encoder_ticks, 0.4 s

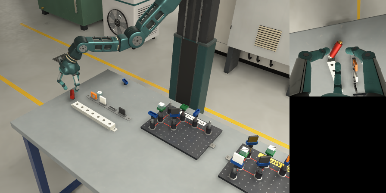R joints 28 39 60 -8 -59 -167, 582 -279 924, 0 0 -100, -77 63 0, 50, tips 0 -33 152, 29 17 153, -29 16 152. Torso joints 762. Base. Camera 1305 788 1768, -63 -51 -59, -64 77 2
2365,2488,2726,1954,1376,151,50,0,-33,152,29,17,153,-29,16,152,762,0,0,2048

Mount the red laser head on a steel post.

2365,2491,2648,1951,1451,158,50,0,-33,153,28,17,153,-29,16,152,762,0,0,2048
